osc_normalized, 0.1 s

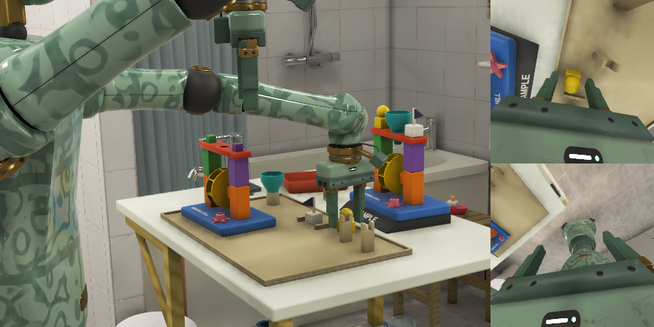R 411 14 339, 0 0 -100, 0 -100 0, 110. L 622 393 34, 0 0 -100, -90 -44 0, 52. Base. Camera 342 -1116 485, 5 98 -21, 100 -6 -4

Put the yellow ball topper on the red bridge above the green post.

[0.000, 0.000, 0.000, 0.000, 0.000, 0.000, -1.00, 0.002, 0.000, -0.012, 0.005, 0.005, 0.007, 0.06, 0.000, 0.000, 0.000]
